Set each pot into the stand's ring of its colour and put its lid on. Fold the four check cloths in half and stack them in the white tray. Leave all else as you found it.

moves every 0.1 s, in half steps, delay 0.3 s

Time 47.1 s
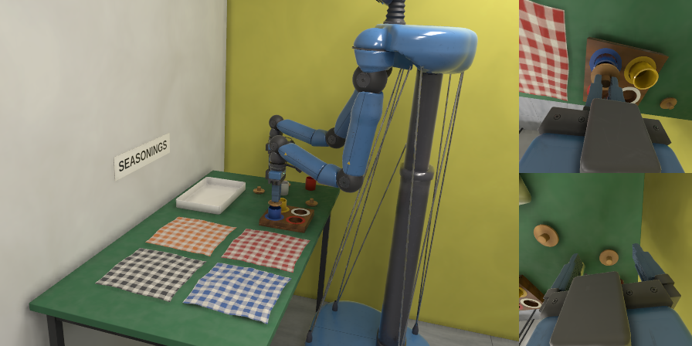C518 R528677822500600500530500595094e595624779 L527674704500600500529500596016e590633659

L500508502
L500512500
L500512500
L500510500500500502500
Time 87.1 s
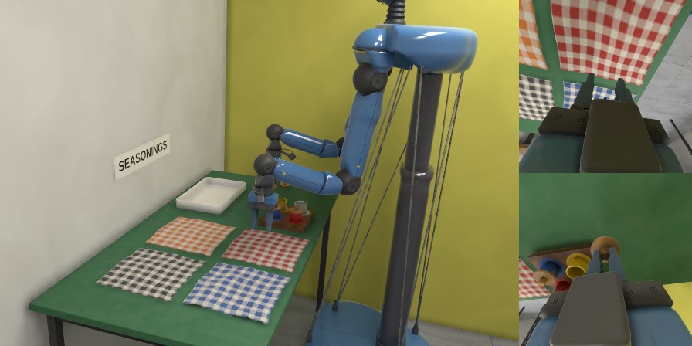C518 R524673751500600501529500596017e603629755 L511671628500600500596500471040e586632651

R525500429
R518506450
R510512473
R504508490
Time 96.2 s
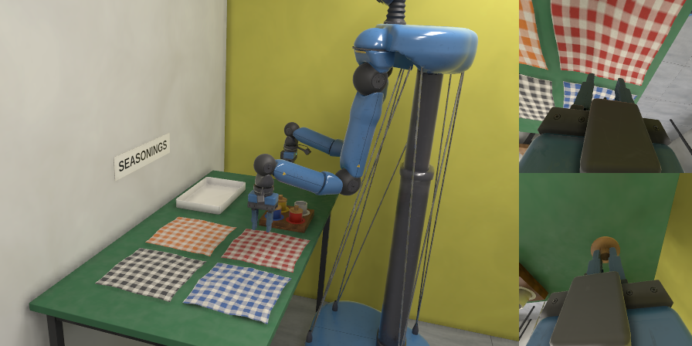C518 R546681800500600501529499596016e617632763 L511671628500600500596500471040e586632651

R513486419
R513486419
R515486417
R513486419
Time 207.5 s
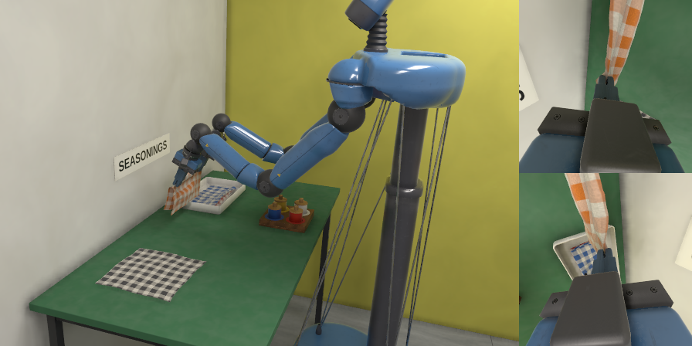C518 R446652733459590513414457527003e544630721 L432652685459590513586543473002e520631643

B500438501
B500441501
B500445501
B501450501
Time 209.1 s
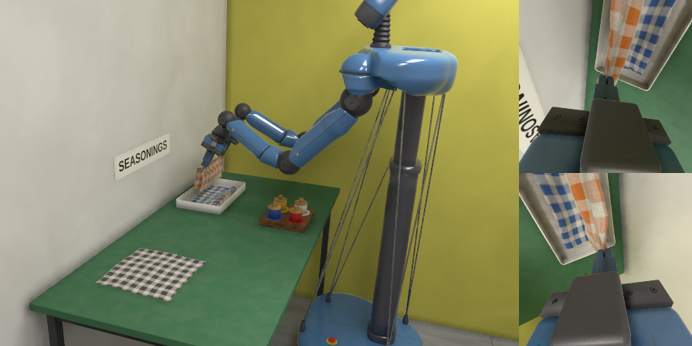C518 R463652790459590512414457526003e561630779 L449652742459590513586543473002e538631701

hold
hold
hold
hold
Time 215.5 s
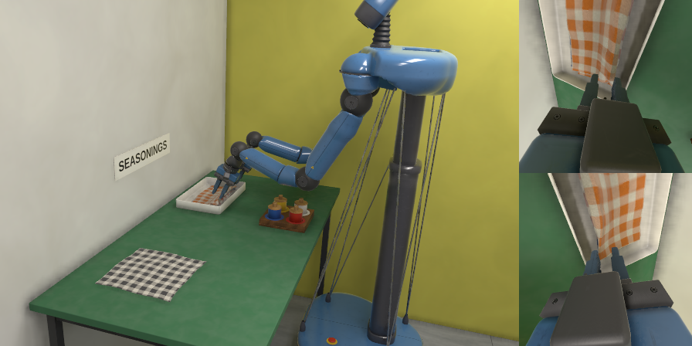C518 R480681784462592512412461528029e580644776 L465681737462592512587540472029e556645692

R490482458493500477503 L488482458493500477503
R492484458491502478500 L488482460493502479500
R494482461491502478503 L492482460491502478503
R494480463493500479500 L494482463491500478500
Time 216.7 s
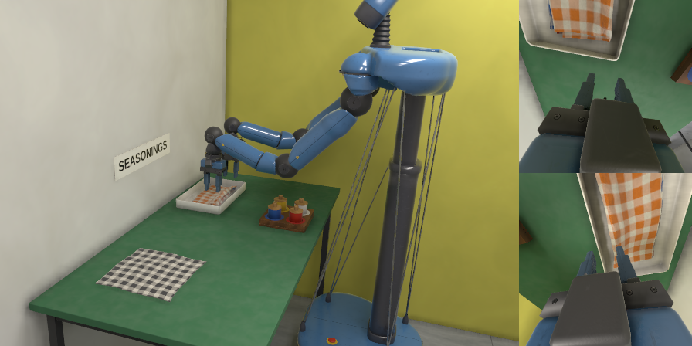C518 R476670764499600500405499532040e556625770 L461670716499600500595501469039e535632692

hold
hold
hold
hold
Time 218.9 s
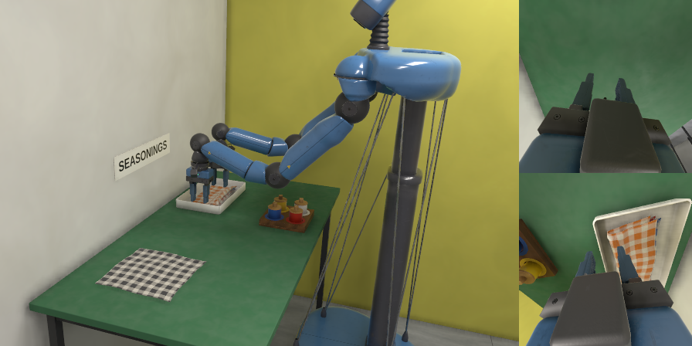C518 R465670726500600500405500532043e543624729 L449670679500600500595500469042e522632651

B500563500
B500564500
B500564500
B500563500
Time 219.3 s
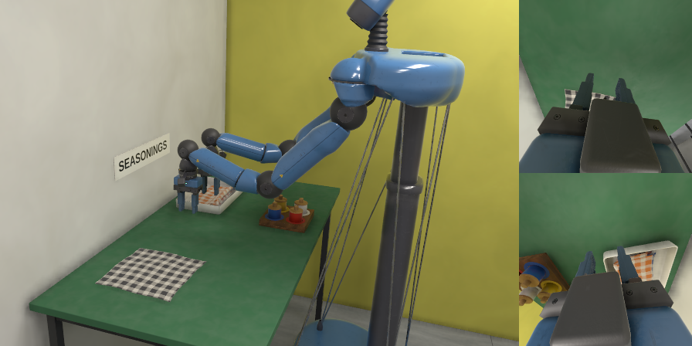C518 R458670703500600500405500532043e537624710 L443670656500600500595500469042e516632631

B500561500
B499559500
B499556500
B500553501
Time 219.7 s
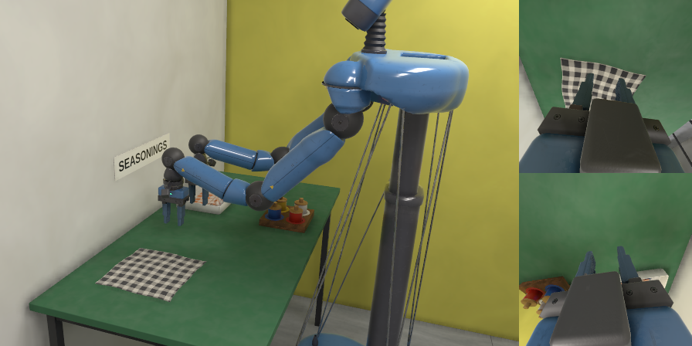C518 R449670672500600500405500532043e527624676 L433670625500600500595500469042e506632597

B500550501
B500547500
B500542500
B500537500
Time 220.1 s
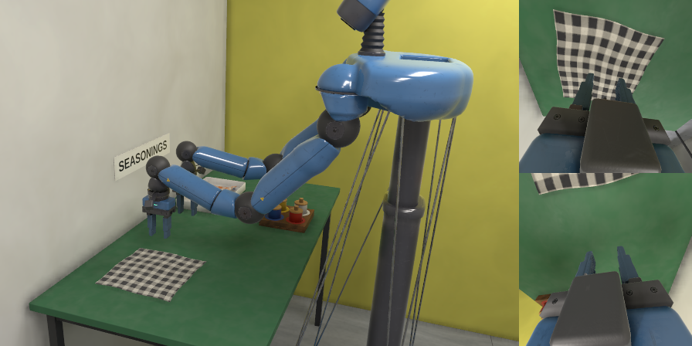C518 R443670651500600500405500531043e521624658 L427670604500600500595500469042e500632579

B500532500
B500527500
B500521500
B500515500
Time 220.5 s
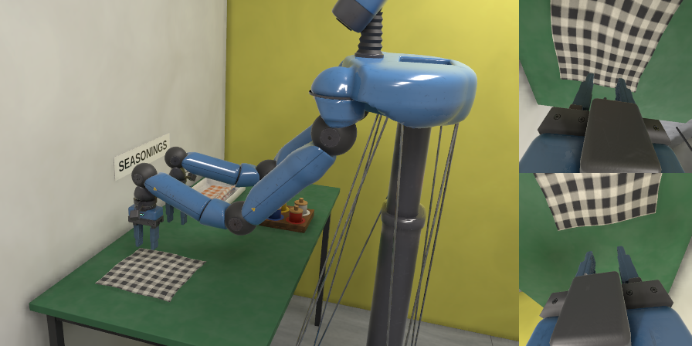C518 R437670632500600500405500531043e516624639 L421670585500600500595500469042e495632561

B500509500
hold
hold
hold
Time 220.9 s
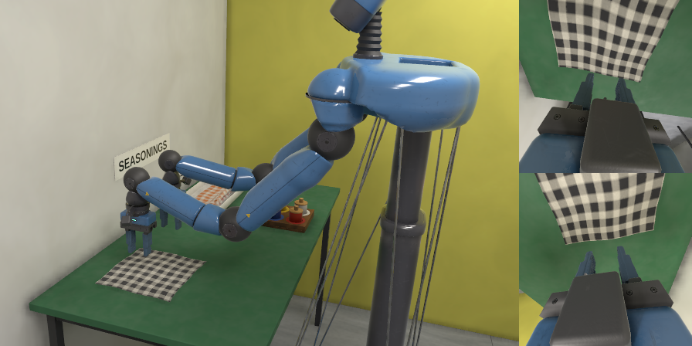C518 R434670623500600500405500531043e513624630 L418670576500600500595500469042e492632552

R500502500 L500502500
R500508498 L500508498
R498516498 L498516498
R498524498 L498524498
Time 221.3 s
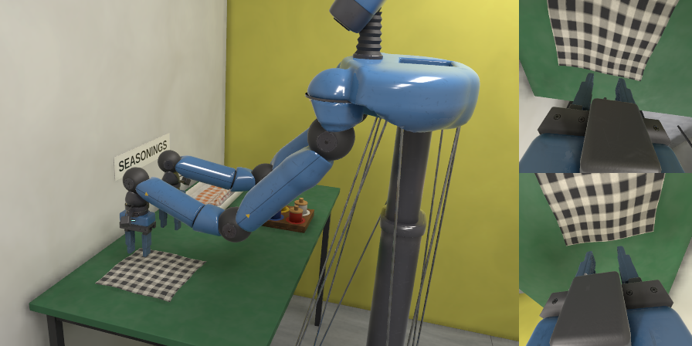C518 R434670623500600500405500531043e513624629 L418670576500600500595500469042e492632551

R498532500 L498532500
R498540500 L498540500
R496546499 L498546498
R496550499 L498550498
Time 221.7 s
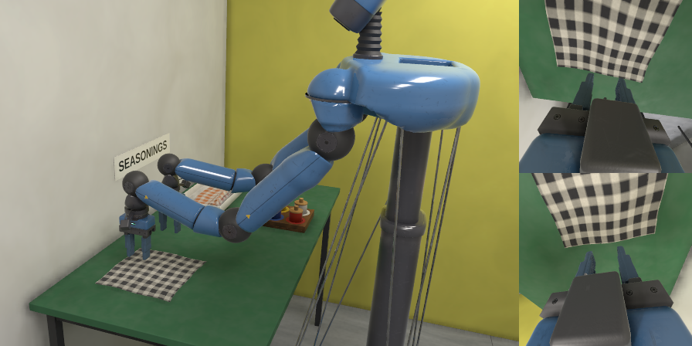C518 R434673622500600500405500531043e513624629 L418673575500600500595500469042e492632551

R496550499 L496552497500500500500
R496550499 L496550497
R498548500 L498546500
R500544500 L500542500
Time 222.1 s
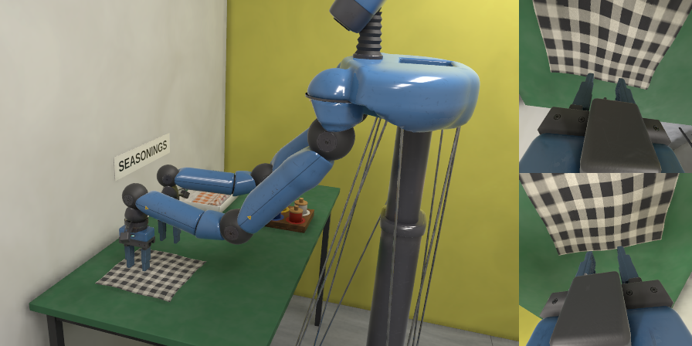C518 R433684622500600500405501531043e512624629 L417684575500600500595500469042e493633550

R500534498 L500534500
R500524498 L500526500
R500516500 L500518500
R500510500 L500510500
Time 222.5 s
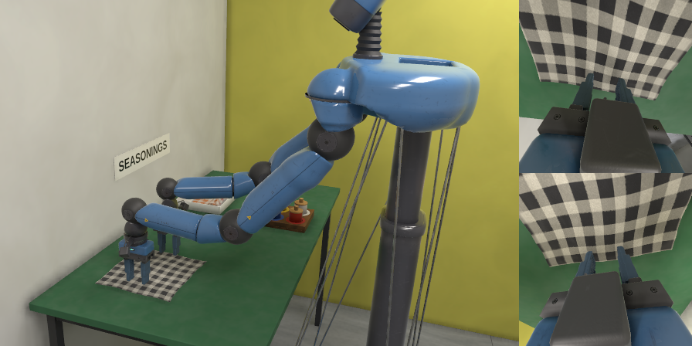C518 R432695622501600500405501531043e511622629 L417694575500600500595500469042e493633550

R500504500 L500504500
R500504500500500500497
hold
hold
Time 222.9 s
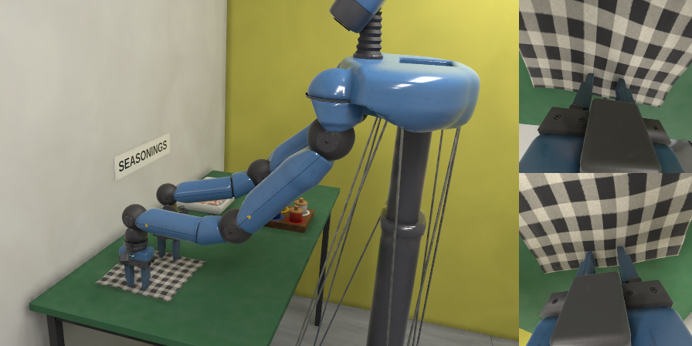C518 R432698622500600500405500531043e509620629 L417698575500600500595500469042e492633550

R500504500500500500509
hold
hold
hold
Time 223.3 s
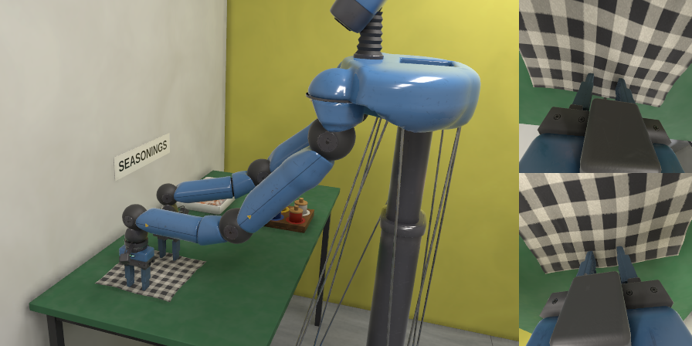C518 R432698622500600500405500531041e509620629 L417698575500600500595500469042e492633550

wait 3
R502504500500500500492 L500504500500500500490
L500504500500500500490
L500504500500500500490
hold
L500504500500500500503
hold
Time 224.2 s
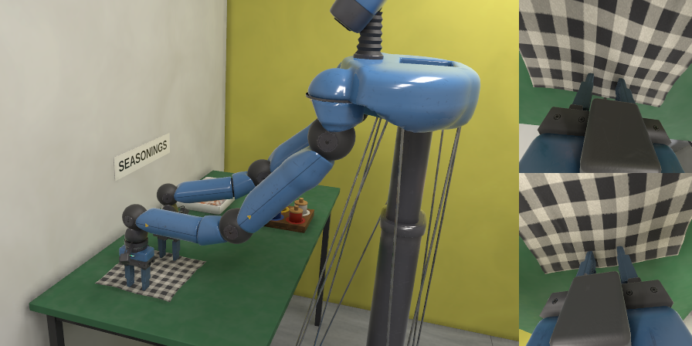C518 R432698622500600500405500531034e510621629 L417698575500600500595500469034e493633550

R500504502500498500495 L502504500500500498491
L502504500500500498490
hold
hold
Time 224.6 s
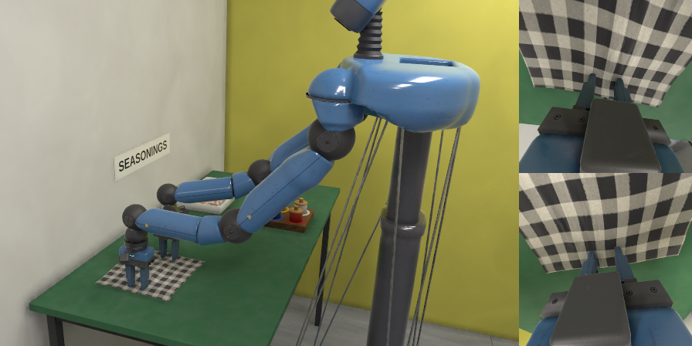C518 R432698622500600500405500531034e510621629 L417698575500600500595500469036e492633550

R500504500500500500492 L500504500500500500496
hold
hold
R500504500500500500493 L500504500500500500490
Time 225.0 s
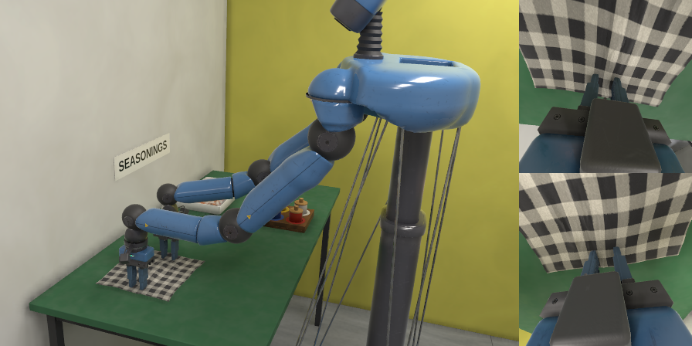C518 R432698622500600500405500531024e510621629 L417698575500600500595500469023e492633550

L502504500500500500490
L500504500500500500503
L500504500
hold
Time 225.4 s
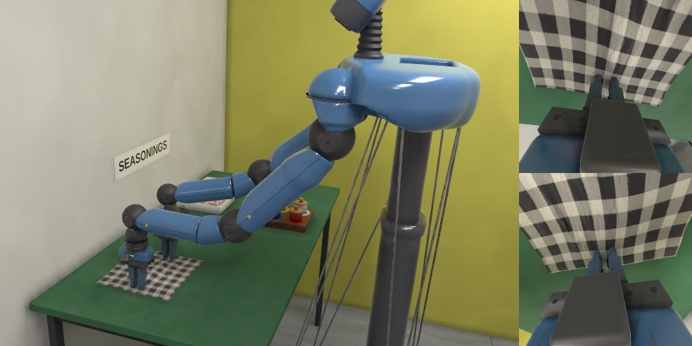C518 R432698622500600500405500531016e510621629 L417698575500600500595500469014e492633550

R500504502500500500492 L500504500500500498492
R500504502500500500492 L502504498500500498492
L502504498500500500492
R500504502500502500495 L500504500500500500492
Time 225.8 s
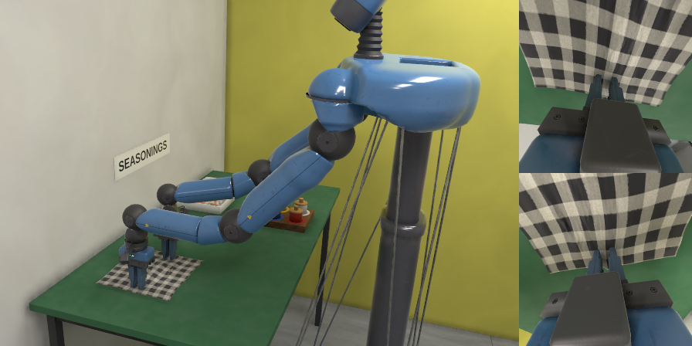C518 R432698622500600500405500531010e510621629 L417698575500600500595500469016e492633550

L500504500500500500494
R500506502500500500500
hold
hold
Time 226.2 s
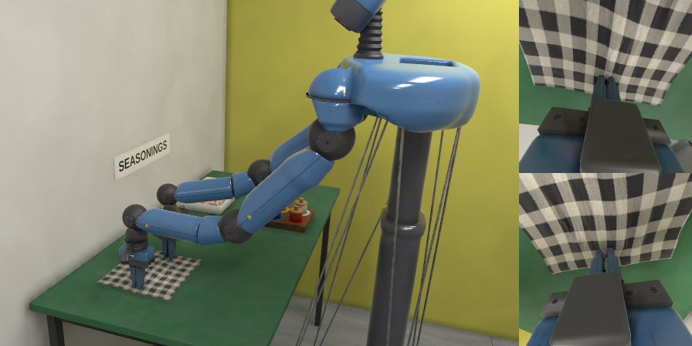C518 R432698622500600500405500531009e509621629 L417698575500600500595500469007e493633550

L500504500498500498495
L500504500
L500504500500500500500
hold
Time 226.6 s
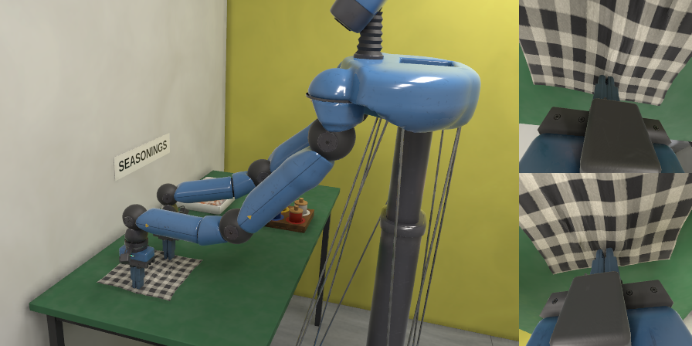C518 R432698622500600500405500531006e509621629 L417698575500600500595500469003e493633550

hold
L500498500
L500492500500500498515
L498488498
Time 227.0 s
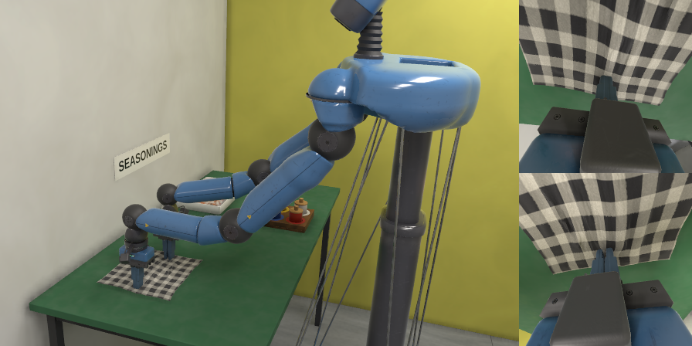C518 R432698622500600500405500531006e509621629 L417698575500600500595500469000e492633550

L496488497500500500532
L497492495
L497496493500500500538
L495500493
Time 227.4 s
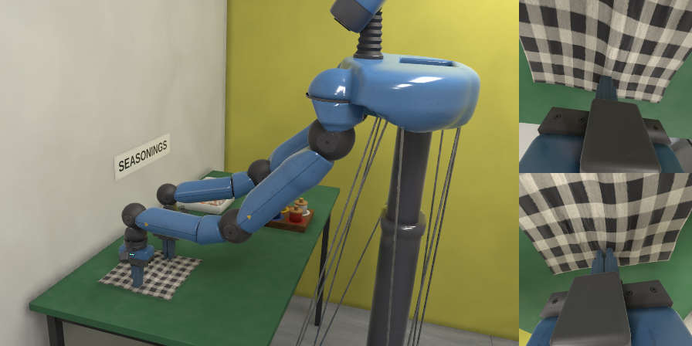C518 R432698622500600500405500531006e509621629 L417697574500600500595500469000e492633550

L495504493
L497506495
L498508498
L498510500
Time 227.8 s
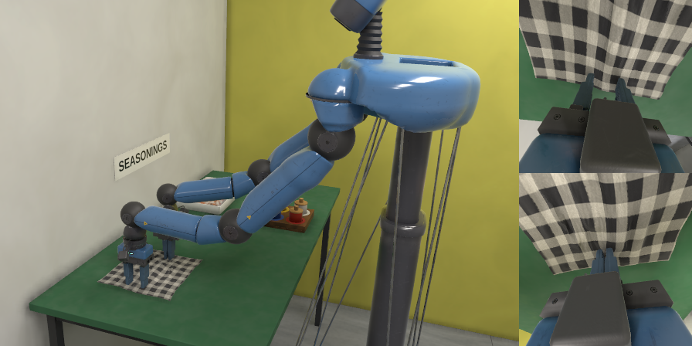C518 R432698622500600500405500531006e509621629 L416696573500600500595500469044e492633549

L500510500
L500510500
L500508500
hold
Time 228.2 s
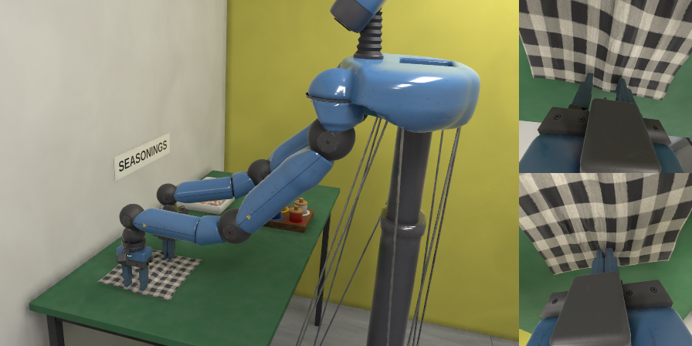C518 R432698622500600500405500531006e509621629 L416698572500600500595500469044e492632549

hold
L498506502500500500493
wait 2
L500506500500500500504
hold
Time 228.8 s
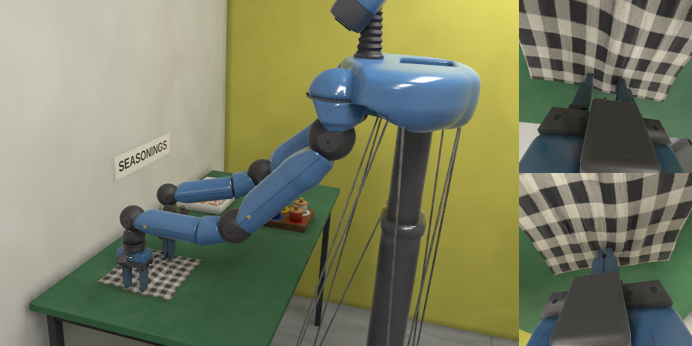C518 R432698622500600500405500531005e509621629 L416698572500600500595500469044e492632549

L500506500
L500506500500500498495
hold
hold
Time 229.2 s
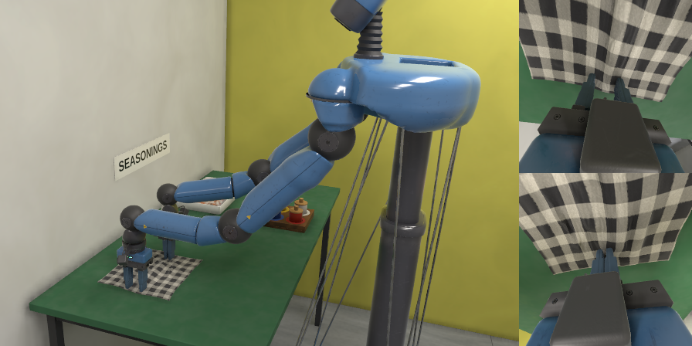C518 R432698622500600500405500531006e509621629 L416698572500600500595500469038e492632549

hold
hold
hold
L500506500500500500493
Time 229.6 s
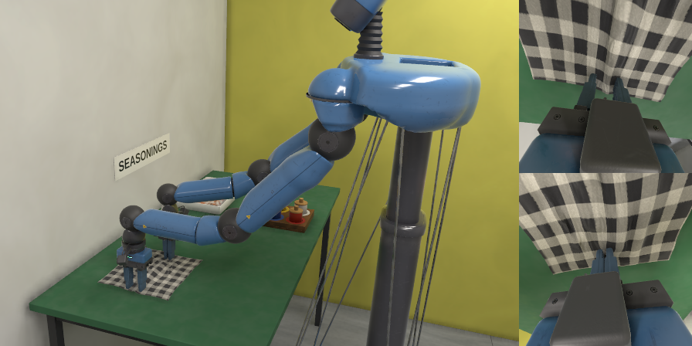C518 R432698622500600500405500531006e509621629 L416698572500600500595500469033e492632549

hold
hold
L500506500500500498495
hold
hold
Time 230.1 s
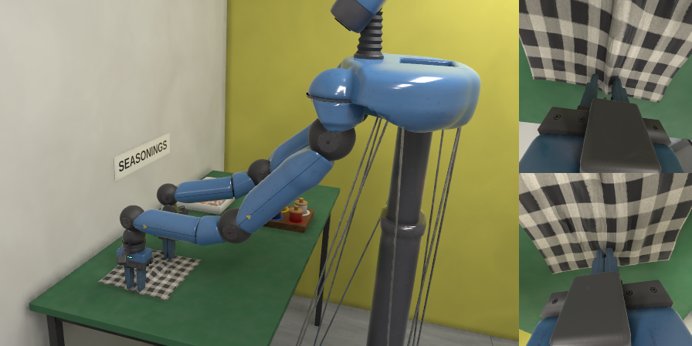C518 R432698622500600500405500531006e509621629 L416698572500600500595500469027e492632549

L500506500500500500494
hold
hold
L500506500500502500494
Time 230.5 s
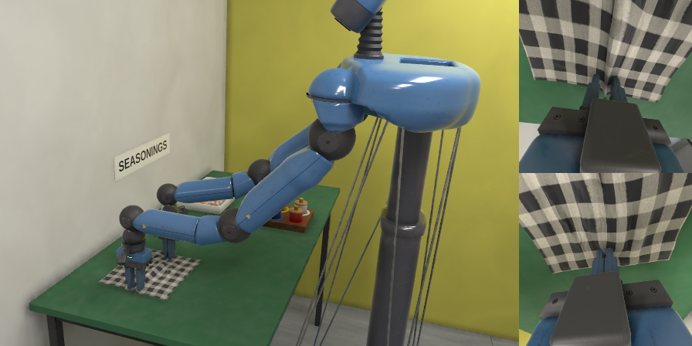C518 R432698622500600500405500531006e509621629 L416698572500600500595500469018e491632549

hold
hold
L500506502502500500494
L500506502502500500494
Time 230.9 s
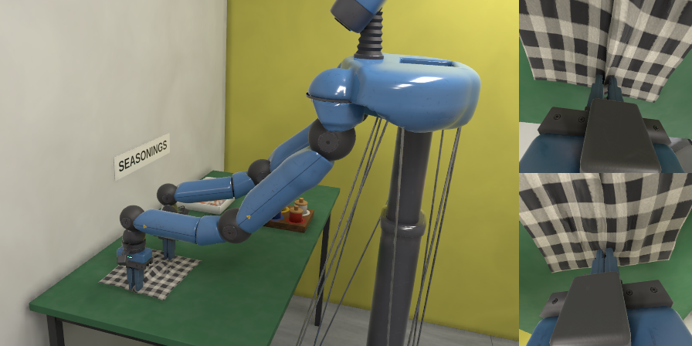C518 R432698622500600500405500531006e509621629 L416698572500600500595500469012e492632549

L500506500500500498500
L500506500500500498495
hold
hold
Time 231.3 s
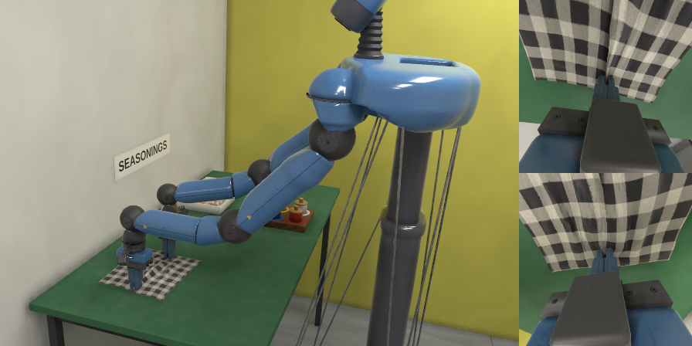C518 R432698622500600500405500531006e509621629 L416698572500600500595500469004e492632549

hold
hold
hold
hold
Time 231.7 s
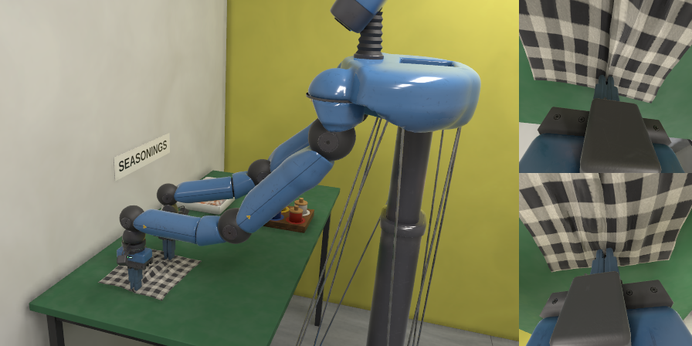C518 R432698622500600500405500531006e509621629 L416698572500600500595500469002e492632549

R500502502 L500502500500500500500
R500496502 L500496500
R502486502500500500500 L500486500
R502476500 L500474500500500502500
R502464500502500502500 L502464500
R502454500 L502456500501500504500
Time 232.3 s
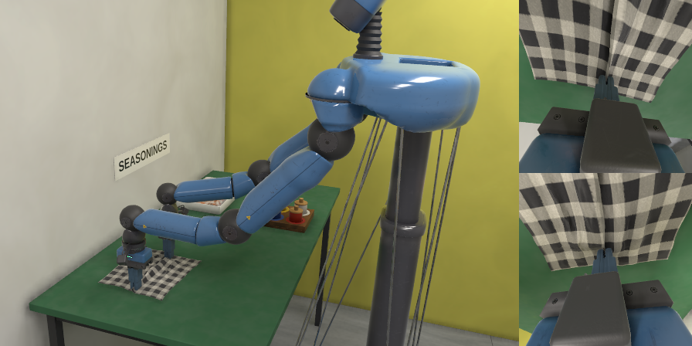C518 R432697622500600500405500531003e510622629 L416697572500600500595500469002e492633549

R502454500501502504500 L500454500501500504500
R498454502501502506500 L498454502501500504500
R497456504503500507500 L495454503503500507500
R497454506505500509500 L495454505503500509500
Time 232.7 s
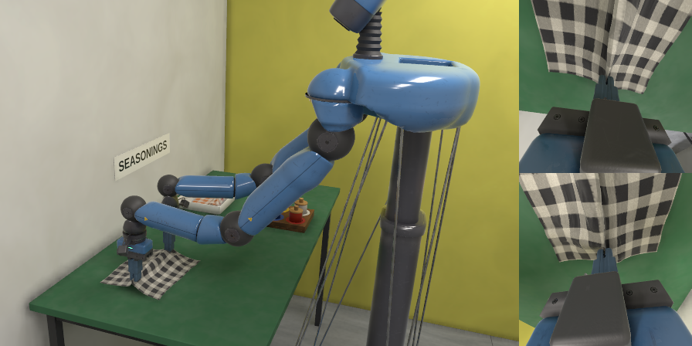C518 R432688622497600501405497532003e513625629 L416688572497600501595503469002e494634548

R495454507504500511500 L497454506502500510500
R495454507504500511500 L497454508504500513500
R495454509504500511500 L495456509504500513500
R494456511504500513500 L492456511504500513500
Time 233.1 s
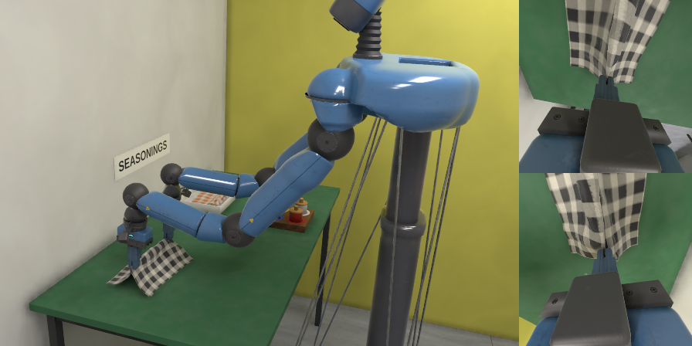C518 R431678623490599503406490531003e516628629 L415678573491600503595510469002e495635548

R492458515504500513500 L492456515504500513500
R491460521504500513500 L491458519504500513500
R490462527504500513500 L490462527504500513500
R489466531504500511500 L489466533504500511500
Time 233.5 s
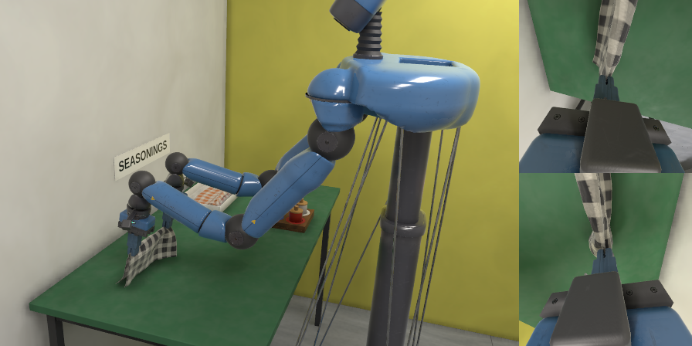C518 R430669625482598506407481531003e518630629 L413669575482598506593519469002e496636549

R489472535505500509500 L489472535504500511500
R488476539505498509500 L488476539502500510500
R487480543503498509500 L490480541503500509500
R487480543503500509500 L490480541503500509500
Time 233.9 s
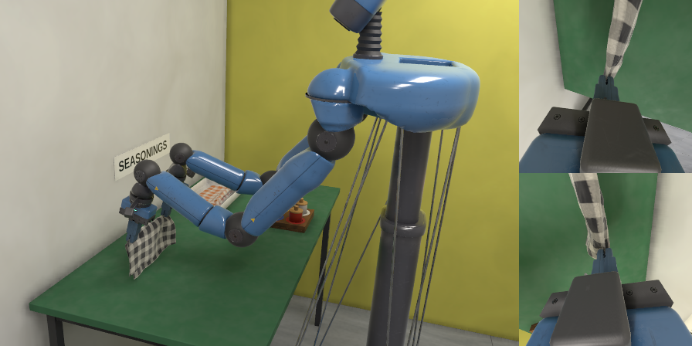C518 R428661631473596509409472530003e519631631 L411661582473596509591528470002e496635551

R487480543503500509500 L490480541503500509500
R488480541503500509500 L488480539503498509500
R488480541503500509500 L490482541503498509500
R488482539505500509500 L490482539503500509500
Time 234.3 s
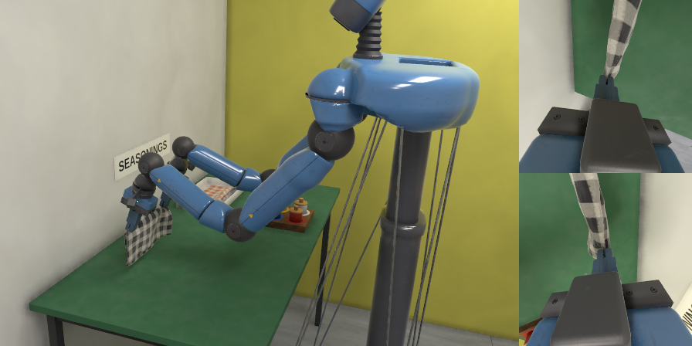C518 R424656642467594511411465529003e518630635 L408656592466593511589535471002e495633556

R491484535503500509500 L491482533503500509500
R494486527501500506500 L492486525503500507500
R495490517501500504500 L495492517
R496494510 L498496510502500502500
